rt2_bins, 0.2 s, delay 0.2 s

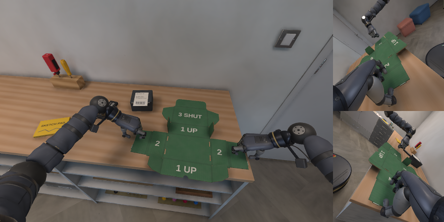R 500 -244 34, 1 13 -99, 3 99 13, 28, tips 16 17 107, 16 77 108, 6 43 74, -10 40 66, -21 39 60. L 505 232 34, 0 -13 -99, -2 99 -13, 28, tips 16 -17 106, 16 -77 108, 6 -44 74, -10 -40 66, -21 -39 60. Base. Camera 131 15 621, 70 13 -71, 18 -98 0

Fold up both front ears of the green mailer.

0 128 128 128 127 128 128 180 128 128 128 128 128 128 128 128 128 128 128 128 128 128 128 128 128 127 129 128 128 182 128 128 128 128 128 128 128 128 128 128 128 128 128 128 128 128 128 128
